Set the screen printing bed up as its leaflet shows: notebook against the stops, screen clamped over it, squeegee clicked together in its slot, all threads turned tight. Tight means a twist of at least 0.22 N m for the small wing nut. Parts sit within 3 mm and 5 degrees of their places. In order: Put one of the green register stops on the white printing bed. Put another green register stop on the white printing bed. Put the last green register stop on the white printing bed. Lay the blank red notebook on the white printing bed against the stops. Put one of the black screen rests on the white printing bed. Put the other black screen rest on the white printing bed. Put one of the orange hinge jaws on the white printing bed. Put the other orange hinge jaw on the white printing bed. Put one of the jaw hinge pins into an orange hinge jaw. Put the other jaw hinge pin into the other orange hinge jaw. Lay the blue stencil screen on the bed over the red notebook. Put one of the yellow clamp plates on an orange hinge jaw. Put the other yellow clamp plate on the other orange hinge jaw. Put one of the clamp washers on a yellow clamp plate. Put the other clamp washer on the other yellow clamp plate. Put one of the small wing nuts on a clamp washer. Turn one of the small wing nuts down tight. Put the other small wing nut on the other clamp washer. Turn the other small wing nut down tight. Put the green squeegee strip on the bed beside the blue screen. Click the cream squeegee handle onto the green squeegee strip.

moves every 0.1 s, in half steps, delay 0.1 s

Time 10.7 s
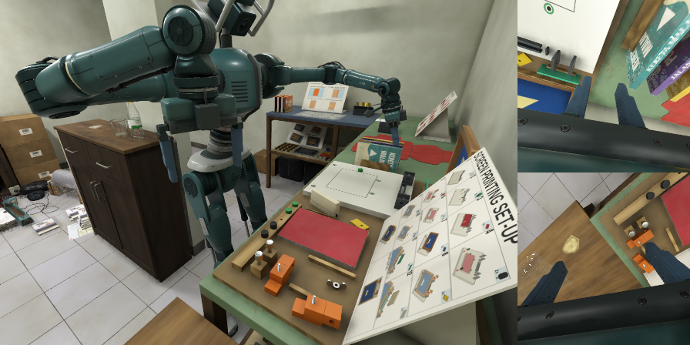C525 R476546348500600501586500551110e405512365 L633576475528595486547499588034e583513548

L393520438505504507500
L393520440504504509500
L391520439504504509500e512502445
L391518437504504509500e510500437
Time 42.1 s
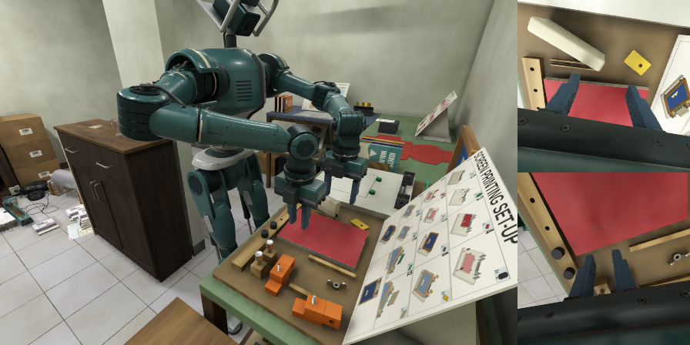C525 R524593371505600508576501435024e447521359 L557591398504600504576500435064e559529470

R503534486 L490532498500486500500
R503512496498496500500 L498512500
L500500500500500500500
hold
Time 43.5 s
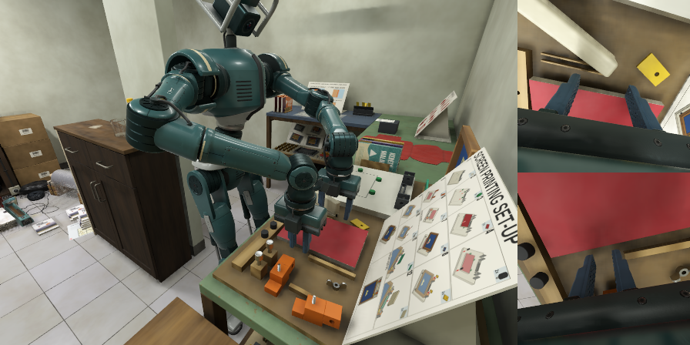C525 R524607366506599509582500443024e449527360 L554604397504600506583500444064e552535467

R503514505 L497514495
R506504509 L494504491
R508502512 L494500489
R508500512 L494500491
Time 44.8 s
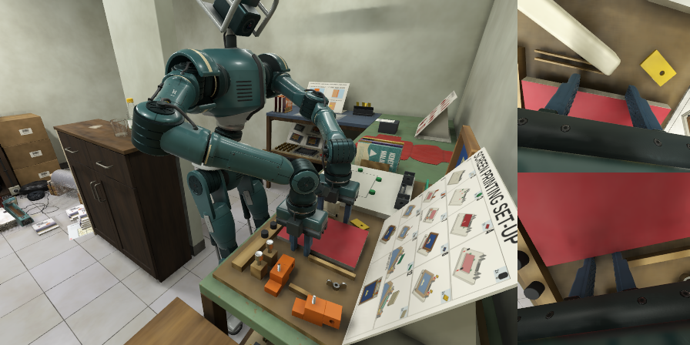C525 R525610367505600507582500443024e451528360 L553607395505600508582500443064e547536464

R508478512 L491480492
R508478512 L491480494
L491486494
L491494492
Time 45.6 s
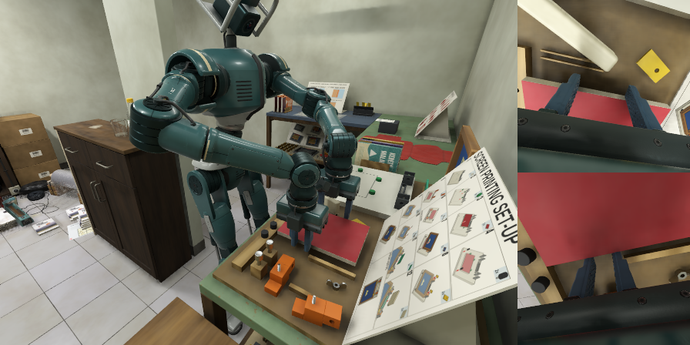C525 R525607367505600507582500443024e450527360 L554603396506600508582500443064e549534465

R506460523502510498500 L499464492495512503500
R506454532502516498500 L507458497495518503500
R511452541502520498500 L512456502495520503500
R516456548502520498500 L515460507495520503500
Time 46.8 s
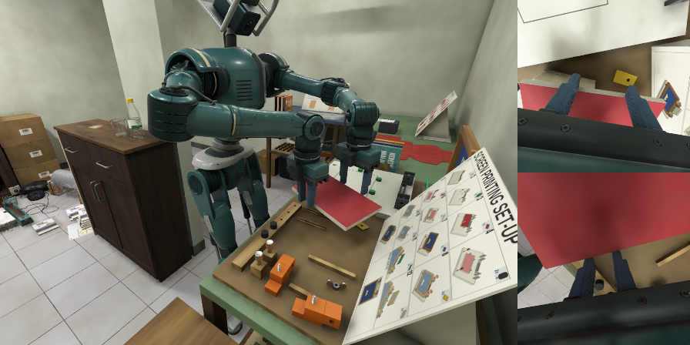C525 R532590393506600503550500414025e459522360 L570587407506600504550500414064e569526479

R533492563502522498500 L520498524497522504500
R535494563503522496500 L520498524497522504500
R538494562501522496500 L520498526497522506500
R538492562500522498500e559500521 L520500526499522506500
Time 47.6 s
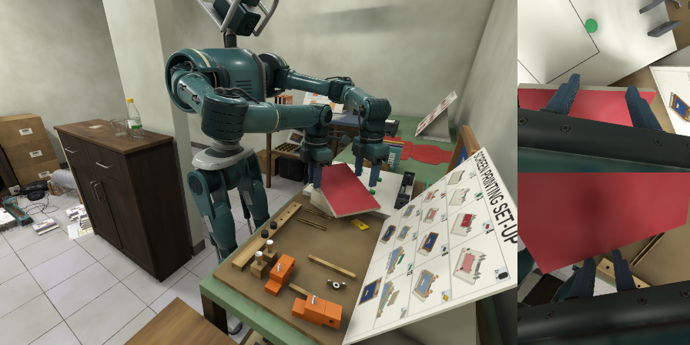C525 R542589417504600501522500402024e482524368 L583587418505600501521500402064e579526492

R542494559501524496500 L516500525499522506500
R543494557501524496500 L516500525499520506500
R544494557501524496500 L515500527499520506500
R544494557501524496500 L513500527501522506500
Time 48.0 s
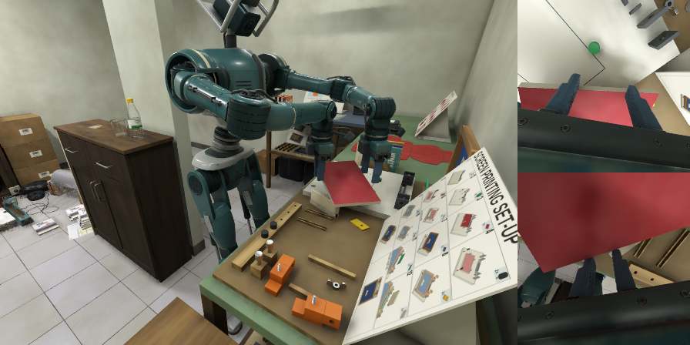C525 R549589431503600500504500400024e493526375 L590587425504600500502500400064e582526499

R545494555501524496500 L511500526501522506500
R545496555501526496500 L511502526501520504500
R547496555499526496500 L511502528501520504500
R547496553499524496500 L511504528501522506500
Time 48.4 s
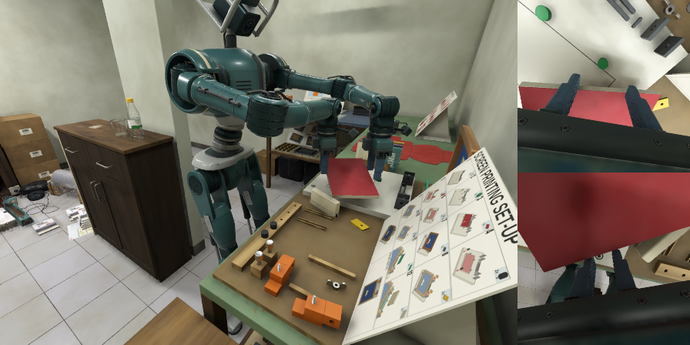C525 R556589443502600500487500401024e504527385 L595587431503600500485500401064e584526504

R550498552501524496500 L511506528501522506500
R548500549501526496500 L509508528501520506500
R548504547499526496500 L507510530503520507500
R550506548499524496500 L509514530503520507500
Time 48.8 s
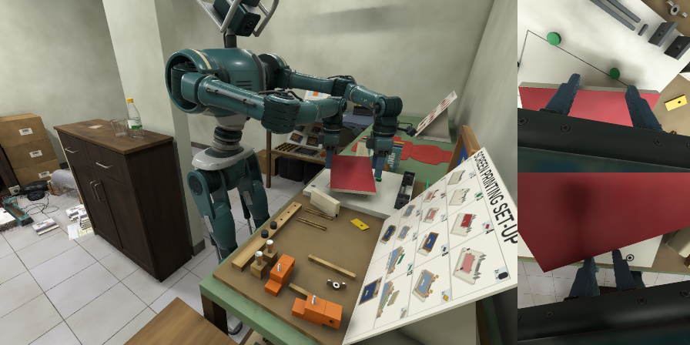C525 R563589454500600500472500404024e512529397 L600588436502600500470500404064e586526510

R551510544499524496500 L507518530503520507500
R549516542499524496500 L505524529503520507500
R545524535499524496500 L500532524503520507500
R542530528499524494500 L496540520503518507500
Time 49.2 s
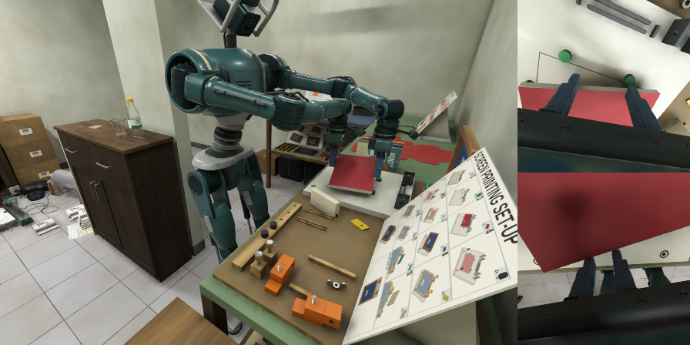C525 R571593467499600500455500411024e518531411 L605592442501600500453501412064e587527514

R534532514497522493500 L492540513503516507500
R528530503497516495500 L489538506503512505500
R519520495497510495500 L487526506
R514508490 L487512506
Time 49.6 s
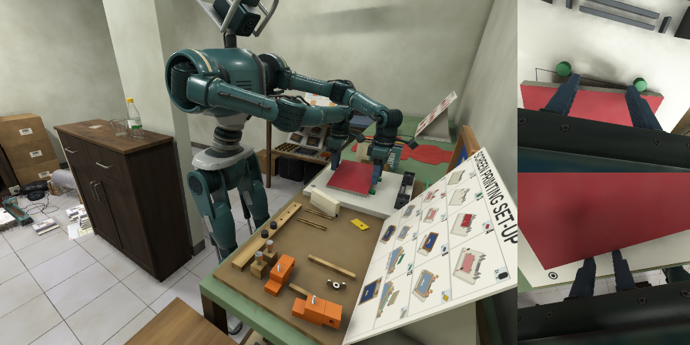C525 R575599472499600500445500417024e520534420 L605599443501600500443501418064e586530514

hold
hold
R512510488 L486516508
R512520490 L486526508503498505500
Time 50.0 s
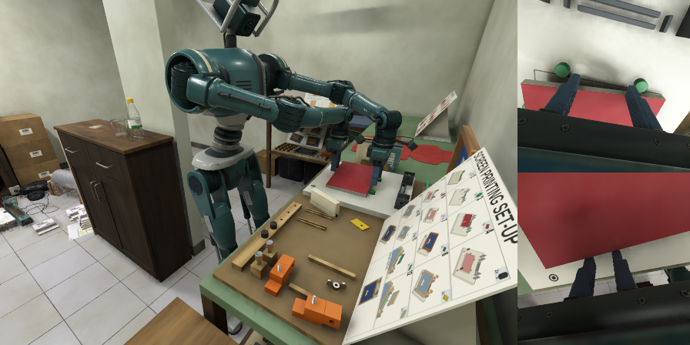C525 R575600473499600500444500417025e520535421 L605600443501600500442501419064e586530514

R512520490 L488524508
R514514488499502496500 L490518508
R516506489 L492514509
R518502489 L494512509
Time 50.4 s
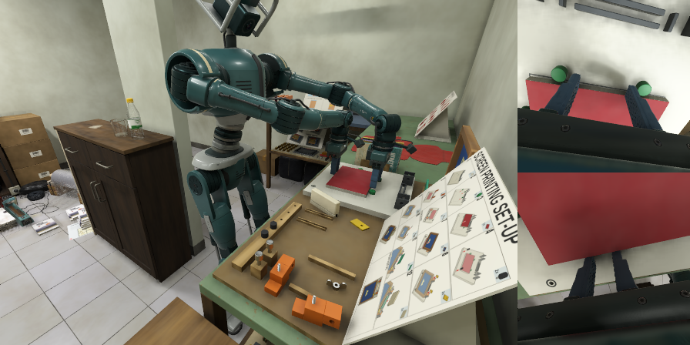C525 R575604473499600501443500418024e520536422 L605603443500600499441499419064e586532515

R519500487
R517500487
L492512509
hold
R512500488497502495505 L493510507505494505505
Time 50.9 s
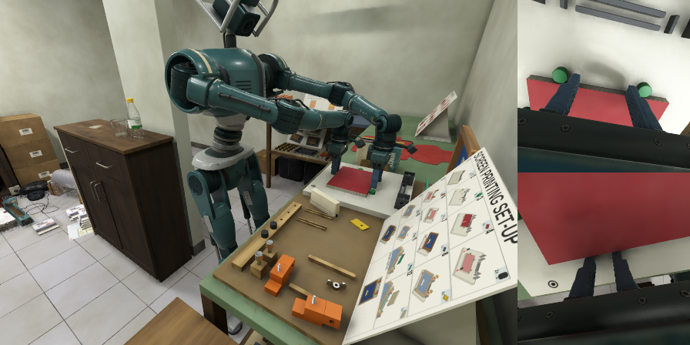C525 R576604473499600501443500418024e520536423 L606603443501600499441500419064e586532514

R505500493 L497508504
R496498499 L500502498
R494486501 L505490497
R492472501498496498500 L505474497502498500500
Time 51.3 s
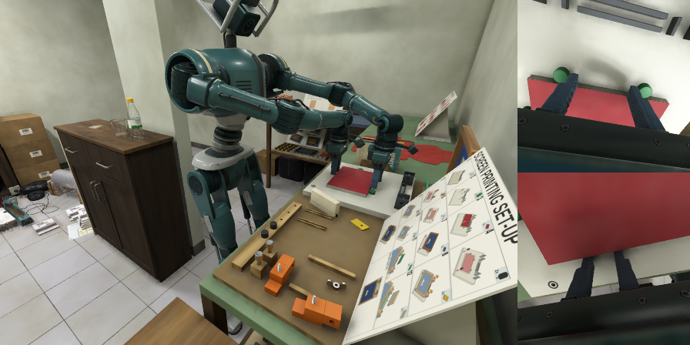C525 R576604473501600500442500418029e520536422 L606603444499600501442500419069e586532513

R486456487500484500500 L502458498
R475444471500466500500 L500452500
R459440448500446500500 L500446500
R445444431500432502500 L500450500
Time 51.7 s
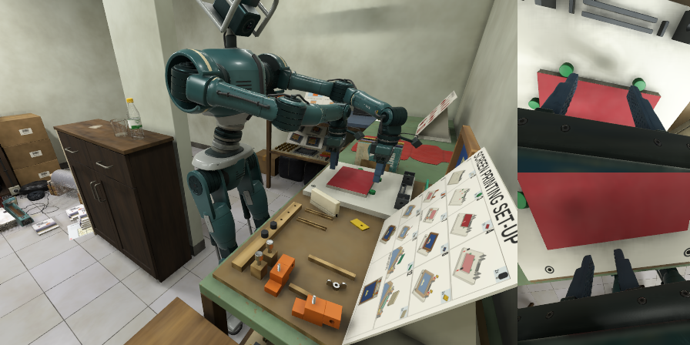C525 R572595470502600500453501412029e519532415 L607595443498600501442500418069e586528513

R441448424500426502500 L500468500
R439454424500424502500
R440458428500424502500 L500498500
R444458431500424502500
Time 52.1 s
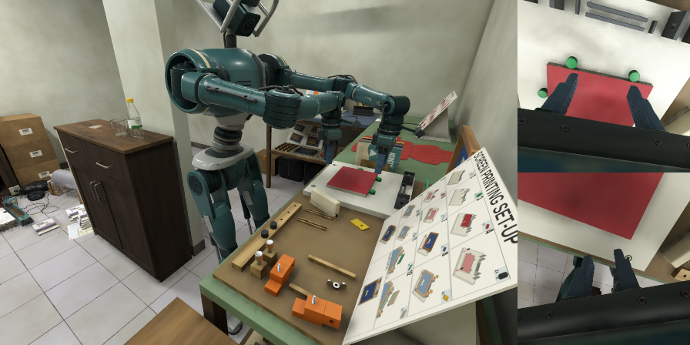C525 R561584455502600501504500400029e512525395 L607588443498600502443500418069e587525514

R445458433500424502500
R447460433499424504500
R449460434500424502500
R449460436500424502500
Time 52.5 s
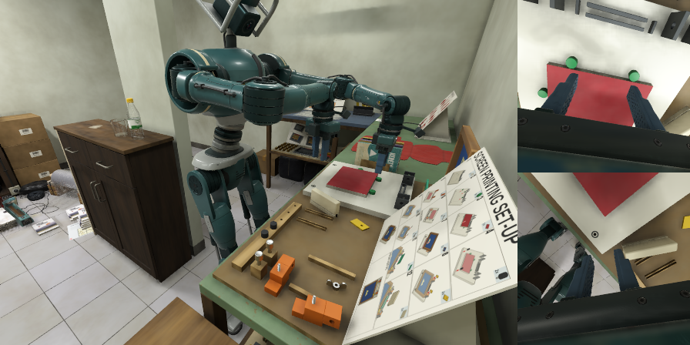C525 R549575440501600501557500418029e500519380 L607588443498600502443500418069e587525514

R447462435498424502500
R449462434498424502500
R449462436500426502500
R449460434500424502500
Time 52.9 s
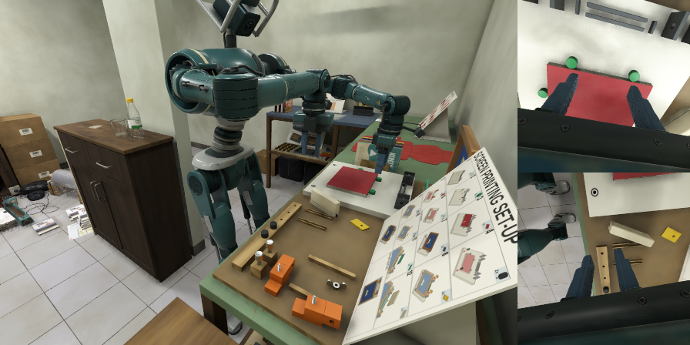C525 R539567425500600501592500461029e486514369 L607588443498600502443500418069e587525514

R447458433498424500500
R445458433498424500500
R444458431500424502500
R444458427500422502500
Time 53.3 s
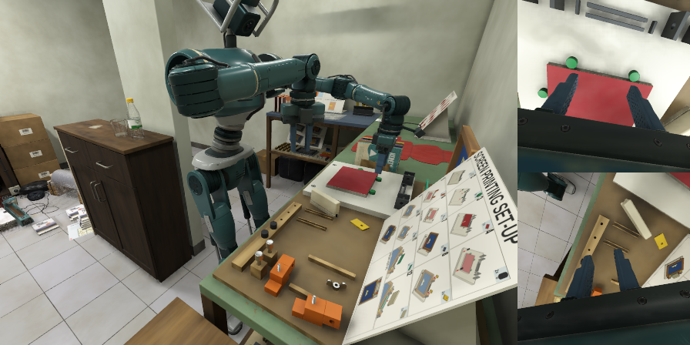C525 R529559413501600500600499508029e469511362 L607588443498600502443500418069e587525514

R443456424498424502500
R441454424498426500500
R444456429500436500500e417486499
R454466441500448502500
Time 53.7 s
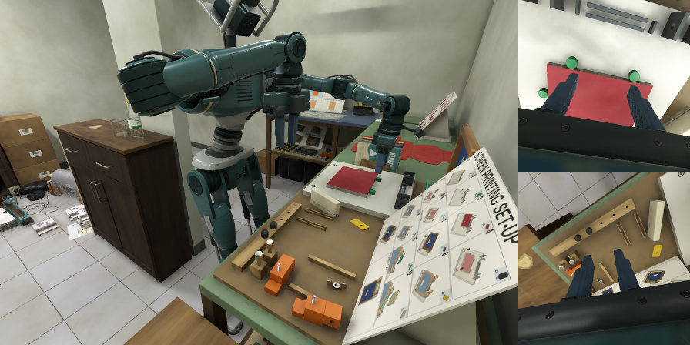C525 R515548394501600500575499566029e450510359 L607588443498600502443500418069e587525514

R474480467498470502500
hold
hold
R502502500500500500500
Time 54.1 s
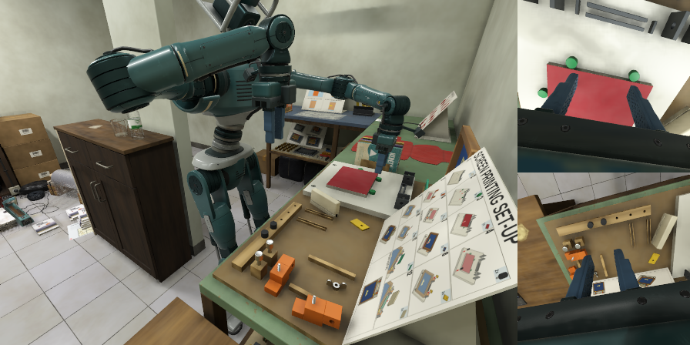C525 R509543386500600500557500582029e440508359 L607588443498600502443500418069e587525514

L500500500
hold
R500500500
B500500494
B501498484
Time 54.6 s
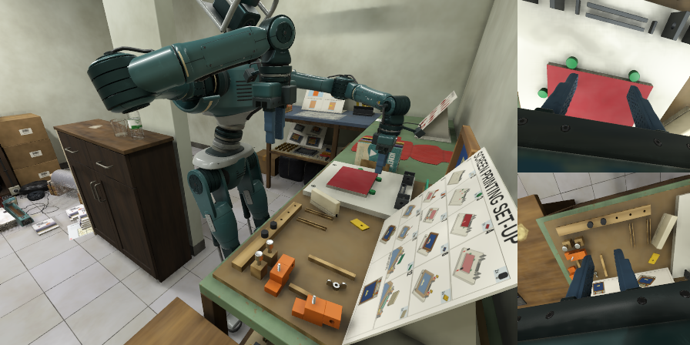C525 R509543386500600500557500582029e441508359 L607588443498600502443500418069e587525514

B501497473
B502496462
B502495452
B503494443
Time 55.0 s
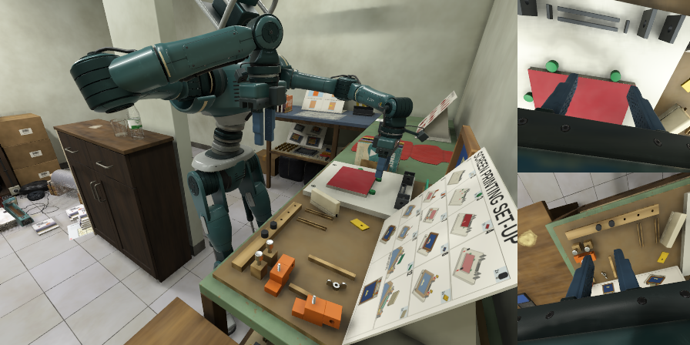C525 R501543382500600500563500578029e431508360 L603588432498600502437500423069e588525504

B503493437
B503492431
B503492426
B503491422
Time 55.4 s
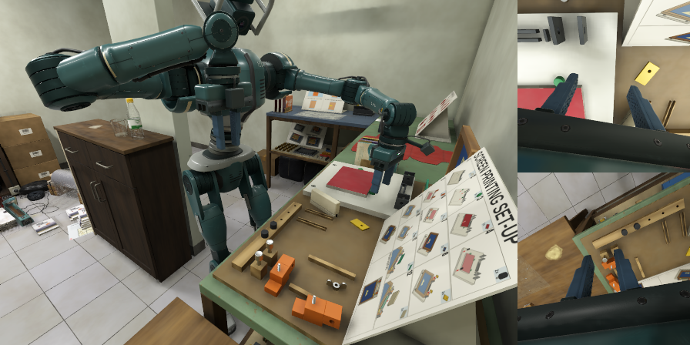C525 R480543375500600500577500564029e406508367 L589588405499600502423500436069e588525478

B503491420
B503491422
B503492424
B503492427
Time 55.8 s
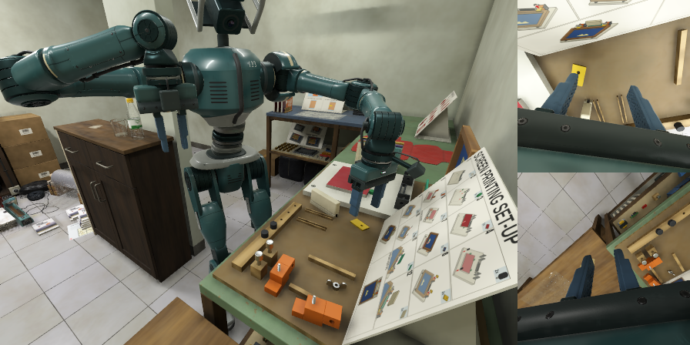C525 R451543372500600500589500545029e378508381 L564588375499600502410500455069e580525447

B503493432
B502493439
B502494447
B502495456
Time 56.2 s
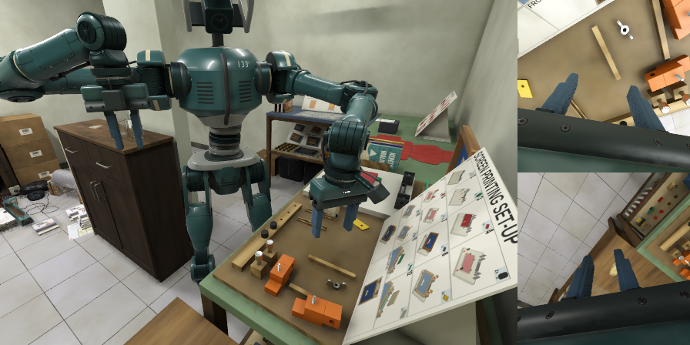C525 R426543375500600500597500526029e356508399 L537588355500600503403501475069e568525422

B501497467
B501498479
B501499490
hold
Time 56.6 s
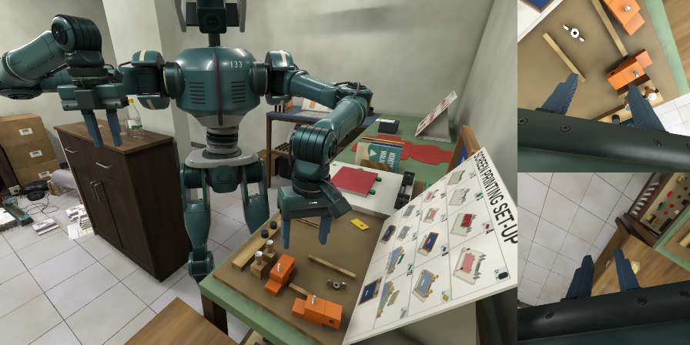C525 R414543379500600500599500515029e347508409 L522588347500600502401501485069e560525410

hold
hold
hold
hold
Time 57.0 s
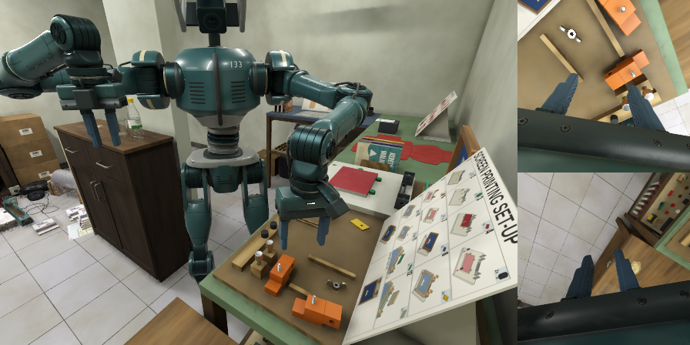C525 R414543379500600500599500515029e347508410 L522588347500600502401500485069e560525410

L496504524504482501465
L491506551508462501500
L488508567510446502500
L483508572511436504500
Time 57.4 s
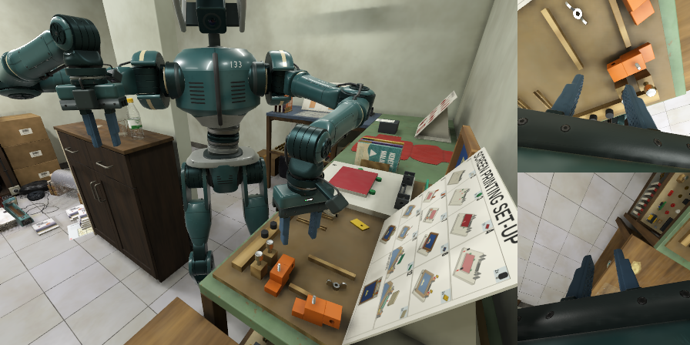C525 R414543379500600500599500515029e347508410 L520589354499600505405500468051e563526411

L482510574511430506500
L483508572511430508500
L483510570510430510500
L482510568508430510500
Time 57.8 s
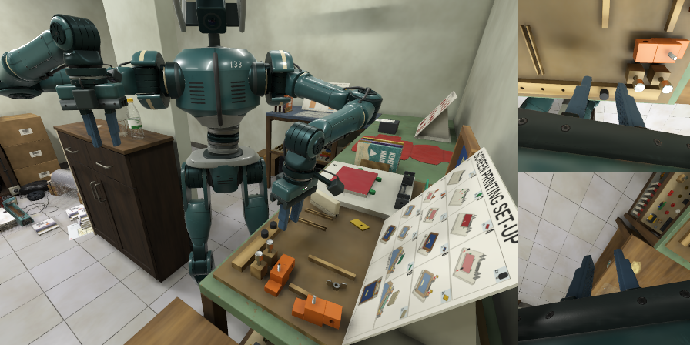C525 R414543379500600500599500515029e347508410 L516591369490599510434500425034e571529418

L479512569508430512500
L480516567506434511500
L480526553504444509500
L481534537503458507500
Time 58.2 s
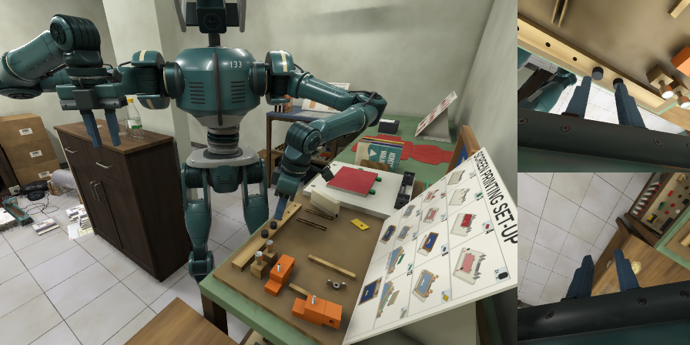C525 R414543379500600500599500515029e347508410 L512594383478597505477500403034e579532429

L489526518503478505500
hold
hold
hold
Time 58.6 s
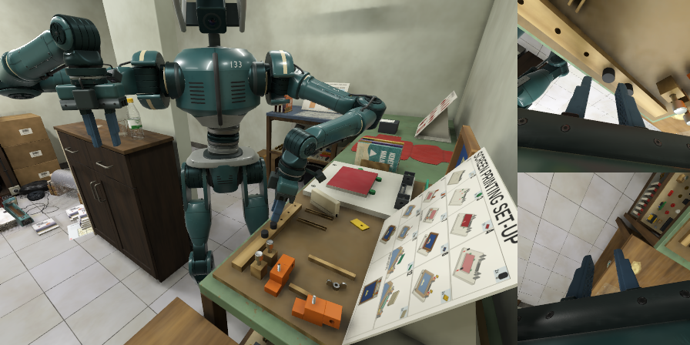C525 R414543379500600500599500515029e347508410 L510598387474597503492501400034e581535433

hold
L497520495498500500500
L492538490
L489540492498500500500
L492530497
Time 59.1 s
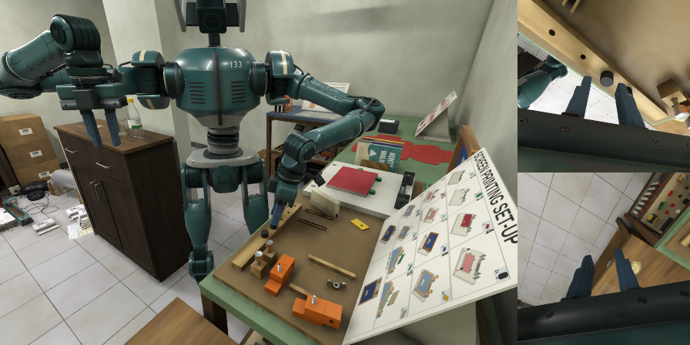C525 R414543379500600500599500515029e347508410 L510601386475597503492500400034e580537432

L496516499
hold
L500500500
L500500500500500500466
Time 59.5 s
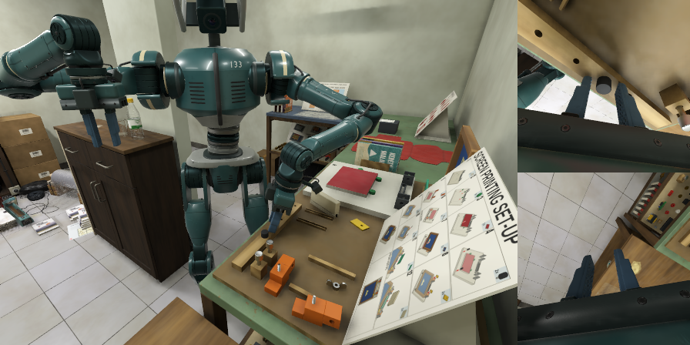C525 R414543379500600500599500515029e347508410 L508606385475597502492500400034e579539431

hold
hold
hold
hold
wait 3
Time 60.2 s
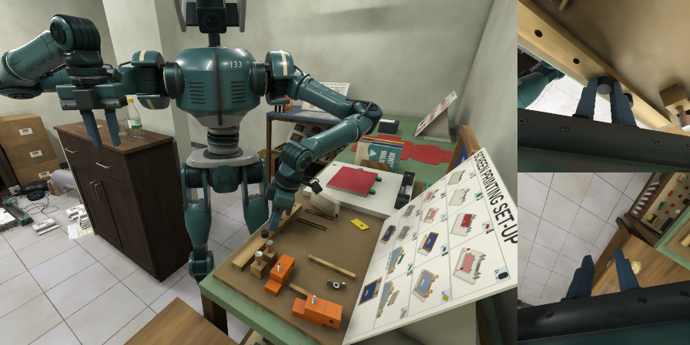C525 R414543379500600500599500515029e347508410 L508606385475597502492500400019e579539431

hold
hold
L500482500
L505464507
L529458540500506500500
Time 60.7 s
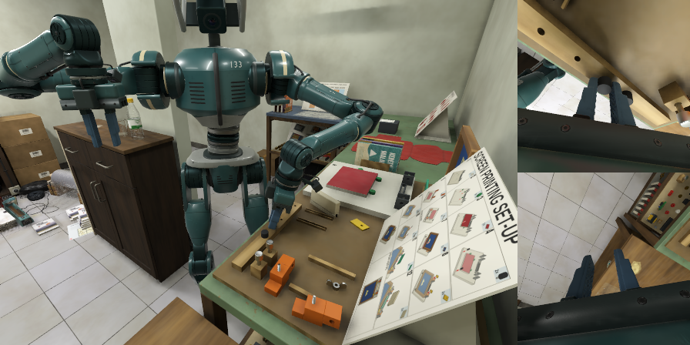C525 R414543379500600500599500515029e347508410 L508603385475597502492499400018e579539431

L555462577500510500500e558462570
L570476598500512502500e564458595
L574490607502514500500
L576496609502514500500
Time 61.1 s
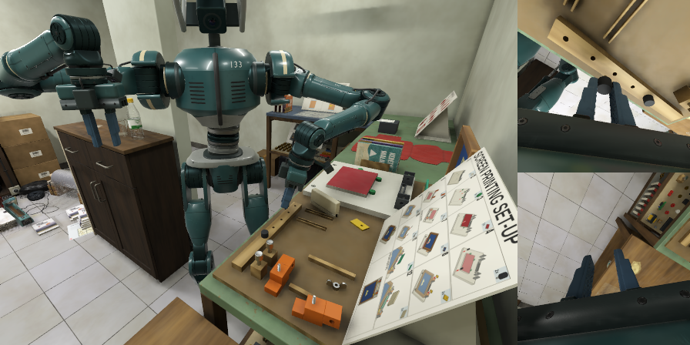C525 R414543379500600500599500515029e347508410 L520597402475597503484499401018e589532444

L574496607502516500500
L576496609502516500500
L574496607500516500500
L574496607500516500500
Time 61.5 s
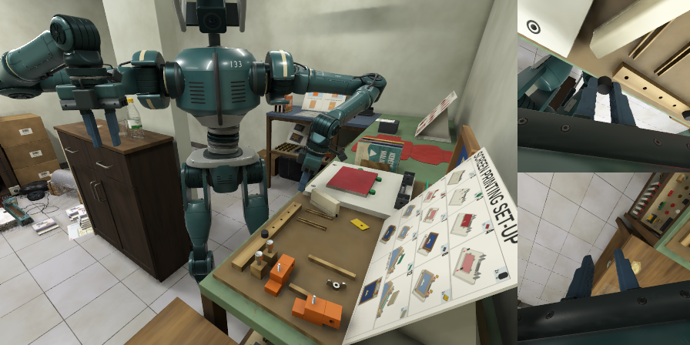C525 R414543379500600500599500515029e347508410 L536596426475597506473499404018e597521471

L574496607500516500500
L576496607500516500500e465420624
L576496607500516500500e453422615
L575496603500516500500e444432597
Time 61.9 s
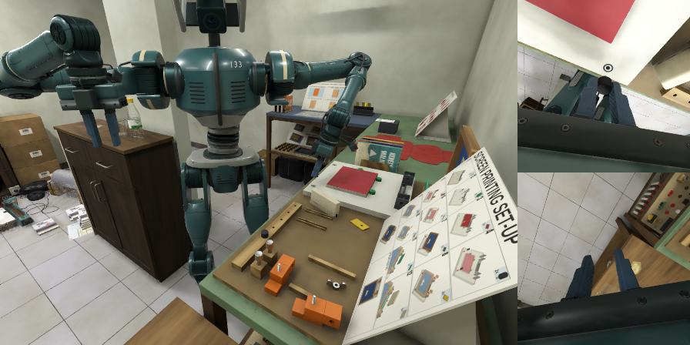C525 R414543379500600500599500515029e347508410 L552595449476597509462499408018e594504499

L575496603500516500500
L576498605500516500500
L576496605500516500500
L576498605500514498500e444462549
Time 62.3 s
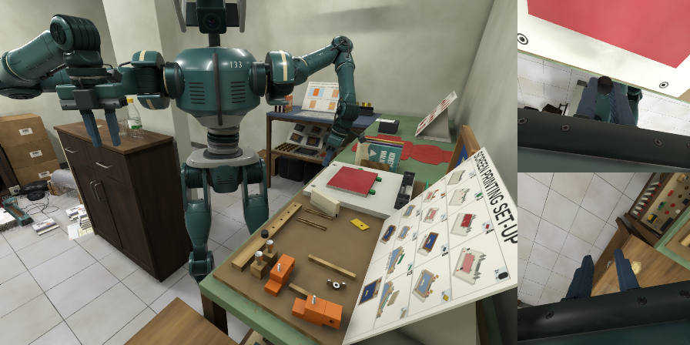C525 R413543379500600500599500515029e347508410 L566594469477597511453499412018e580490518

L573502601500514498500e454478540
L557520579500512500500e480498519
L539536554500508500500e501512504
L522528526e506512501
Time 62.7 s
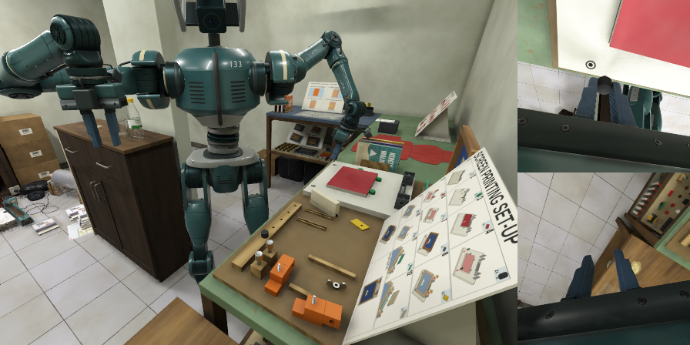C525 R413543379500600500599500515029e347508410 L582596492478597514444499417018e571484526

hold
L500500500
hold
hold
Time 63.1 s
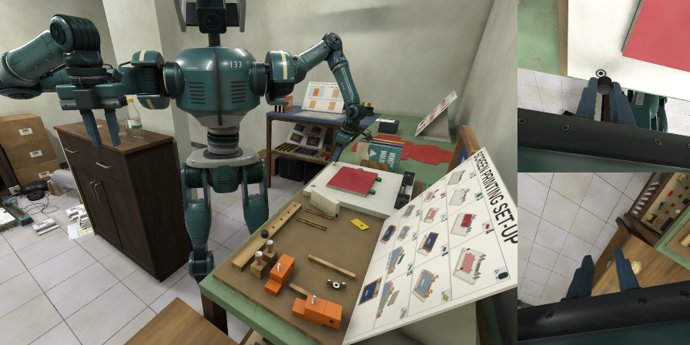C525 R413543379500600500599500515029e347508410 L583598494479597514443500418018e572486527

hold
L499512506502500500500
L500524512502500498500
L500528510
L499526504
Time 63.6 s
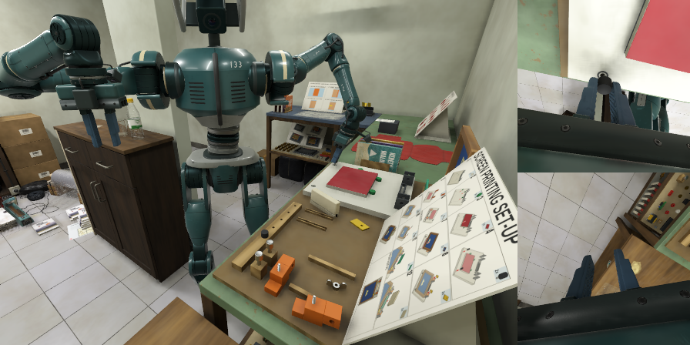C525 R413543379500600500599500515029e347508410 L583601496479597515443500418018e573487526

L501526504
hold
hold
hold
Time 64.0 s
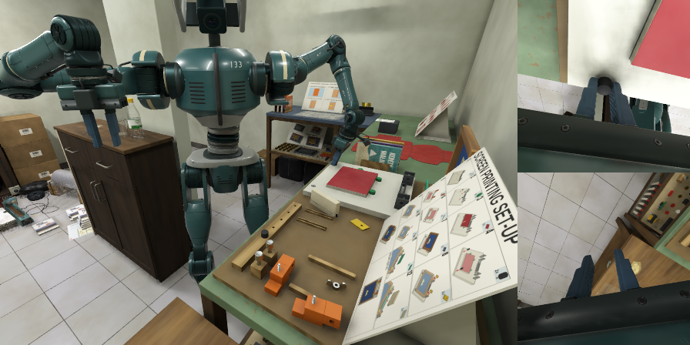C525 R414543379500600500599500515029e347508410 L583604496479597515443501418018e575488524

L500502498500500500511
hold
hold
hold
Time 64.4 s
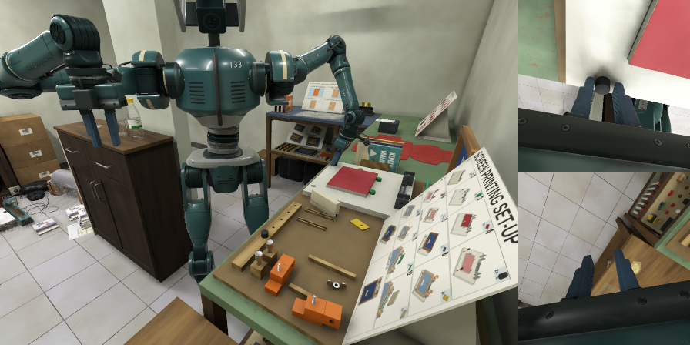C525 R413543379500600500599500515029e347508410 L583604496480597515443501418027e575489524

hold
L502492500
L504480499
L505462497
L505454497e472480519
